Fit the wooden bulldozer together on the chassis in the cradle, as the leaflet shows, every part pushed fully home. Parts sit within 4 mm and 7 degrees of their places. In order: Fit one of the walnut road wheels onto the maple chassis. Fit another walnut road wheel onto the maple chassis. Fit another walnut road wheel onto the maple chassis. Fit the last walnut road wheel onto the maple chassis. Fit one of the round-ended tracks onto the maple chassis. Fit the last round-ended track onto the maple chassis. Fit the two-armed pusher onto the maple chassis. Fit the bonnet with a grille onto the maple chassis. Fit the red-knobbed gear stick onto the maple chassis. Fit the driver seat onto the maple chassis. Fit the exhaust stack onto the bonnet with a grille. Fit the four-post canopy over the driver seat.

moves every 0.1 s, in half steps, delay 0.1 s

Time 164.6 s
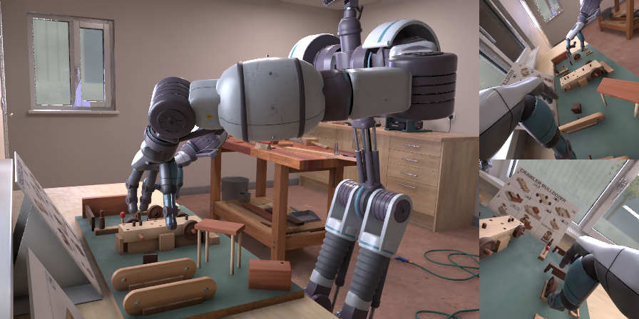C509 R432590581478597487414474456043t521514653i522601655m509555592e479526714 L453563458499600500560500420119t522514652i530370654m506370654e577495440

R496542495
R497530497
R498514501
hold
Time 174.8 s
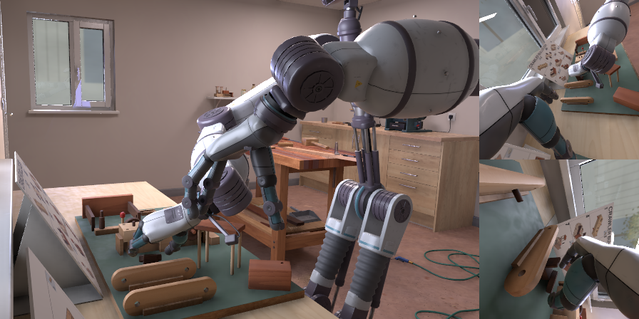C509 R445596489463572559411490456042t521515653i521601655m509554593e481529580 L495548413500600499588500452119t521514652i530370654m506370654e621485433

R496524508e503510509
hold
hold
R500502500
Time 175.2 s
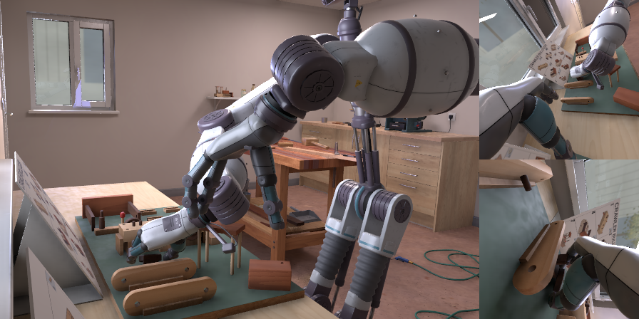C509 R445601490463572558411490456042t521515653i521601655m509554593e481531581 L495548413500600499588500452119t521514652i530370654m506370654e621485433

hold
Rt500504500i500499500
Rt500507500i500495500
R500502500i500492500
R500502500t501505500i500495500
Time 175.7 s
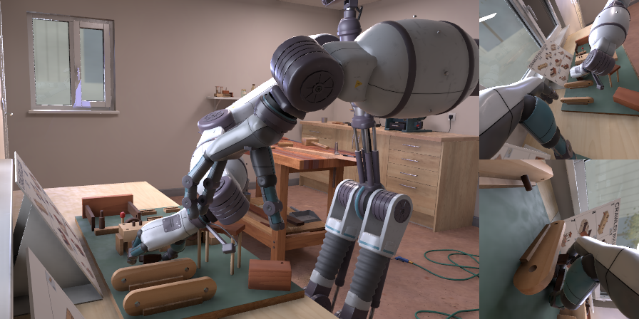C509 R444601490463572559411491456035t520520653i521597655m509554593e481531581 L495548413500600499588500452119t522514652i530370654m506370654e621485433

Rt501504500i500495500
Ri500496500
Rt501499500
Rt502512498i502486497m500500498
Rt503527494i504472493m500499496
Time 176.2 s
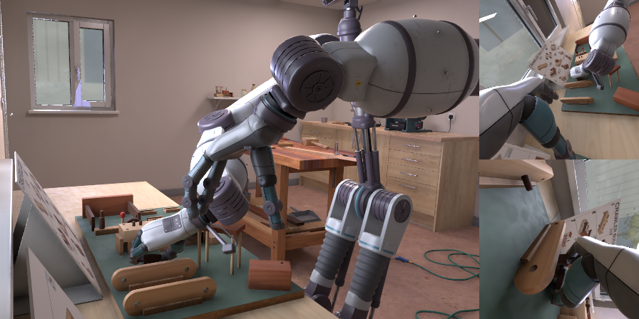C509 R444601490463572559411491456031t520521653i522592655m509554593e482531581 L495548413500600499588500452119t521514652i530370654m506370654e621485433

Rt505539490i506464489
R500498500t504537490i505466490m500500496
R498482501t504537490m500500496
R498466501497498499500t504533492i505469491m500500496
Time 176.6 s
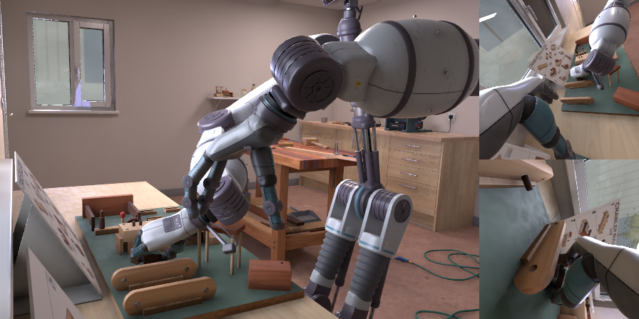C509 R444600490463572558411491456028t520523653i522590654m509554588e481531581 L495548413500600499588500452119t522514652i530370654m506370654e621485433

R496456506489498491500t503529494i504472493m500500496
R493456511477498480500t503523495i503477495m500500496
R489462516465498470500t502519497i502482497m500500496e447498583
R484472520456500462500t502515498i502486498m500500496e449510601
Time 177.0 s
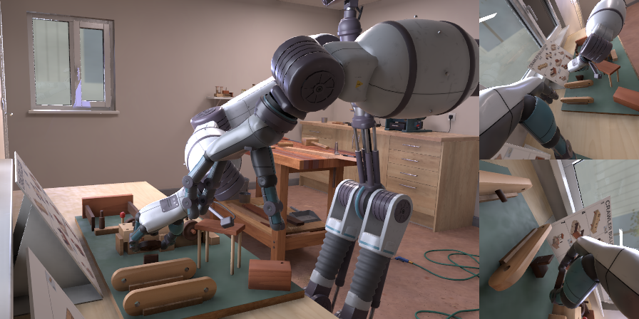C509 R444592491469582548411494455029t520523653i522591654m509554583e475529588 L495548413500600499588500452119t521514652i530370654m506370654e621485433

R480478523453500459500t502512498i502487498m500501497e458524613
R481486525450502458500t502512498i502489498e469534616
R479490526450504458500t501511498i501489498m500502499e482538616
R477494527450504458500t501515498i502486498e494542614
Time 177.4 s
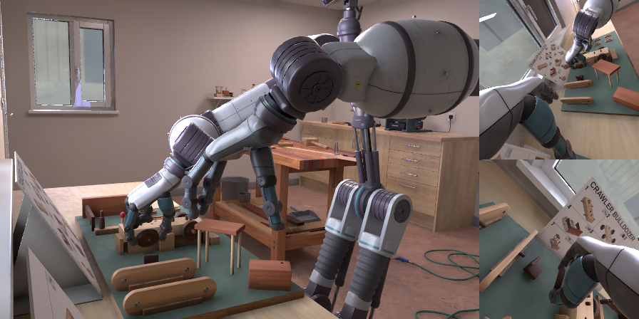C509 R442588495497599516411504456030t521522653i522591655m509554580e466533611 L495548413500600499588500452119t522514652i530370654m506370654e621485433

R480506528450506458500t501520496i502481496m500501499e504548608
R481518525453508461500t502523495i503478495e513550597
R487526517465506472500t502523496
R492526509478504484500t502521496i503479496
